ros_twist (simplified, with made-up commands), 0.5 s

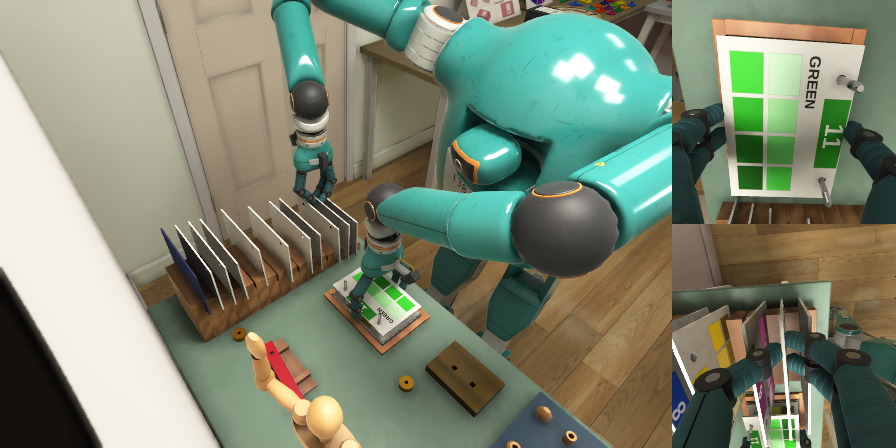R 317 -297 879, 0 0 -100, -100 1 0, 0, tips 0 -8 145, 12 7 146, -12 8 147. L 352 -42 802, 2 2 -100, 100 1 2, 101, tips 0 61 146, 12 -57 147, -12 -57 146. Base. Camera 728 307 1472, -45 -58 -68, -78 62 -1

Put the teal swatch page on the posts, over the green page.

right_twist: {linear: {x: 0.000, y: 0.000, z: 0.000}, angular: {x: 0.00, y: 0.00, z: 0.00}}
right_gripper: {position: 0.000}
right_thumb: {thumb_x: 0.000, thumb_y: 0.024, thumb_z: -0.017}
right_index: {index_x: 0.000, index_y: -0.020, index_z: -0.011}
right_middle: {middle_x: 0.000, middle_y: -0.020, middle_z: -0.011}
left_twist: {linear: {x: 0.000, y: 0.000, z: -0.035}, angular: {x: 0.00, y: 0.00, z: 0.00}}
left_gripper: {position: 0.087}
left_thumb: {thumb_x: 0.000, thumb_y: 0.000, thumb_z: 0.000}
left_index: {index_x: 0.000, index_y: 0.000, index_z: 0.000}
left_middle: {middle_x: 0.000, middle_y: 0.000, middle_z: 0.000}
cmd_vel: {linear: {x: 0.000, y: 0.000}, angular: {z: 0.000}}
